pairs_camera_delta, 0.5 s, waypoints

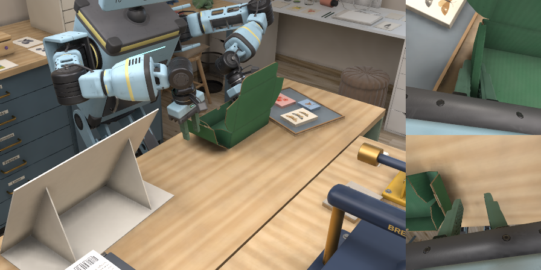R -35 -9 1377, 13 77 62, -65 54 -54, 35. L 193 -81 1646, 51 86 2, -68 41 -61, 9. Base. Camera 808, 0 -86 -52

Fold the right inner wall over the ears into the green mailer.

R: position x=+48 y=+3 z=+52 rotation rx=+12.4 ry=+5.4 rz=-9.3 | L: position x=+1 y=+10 z=+6 rotation rx=+0.6 ry=+0.7 rz=-1.0 grip=-2
